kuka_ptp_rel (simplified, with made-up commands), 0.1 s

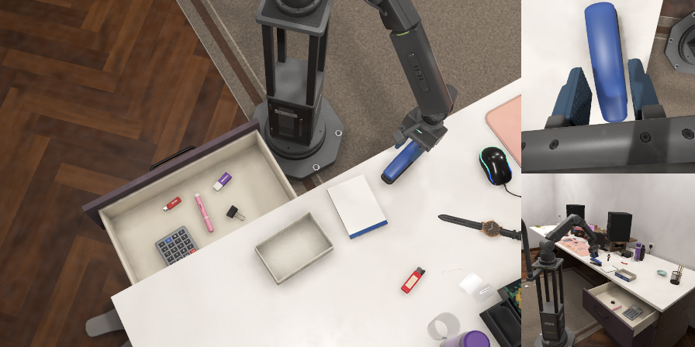R joints -53 51 84 146 -47 105, 327 384 838, 36 -20 -91, -47 -88 1, 40. Camera 1000 255 2258, -33 -14 -93, -28 96 -5

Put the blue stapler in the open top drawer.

PTP_REL {A1 0.16, A2 0.79, A3 -0.47, A4 -0.20, A5 0.33, A6 0.12}
GRIP(65.6)
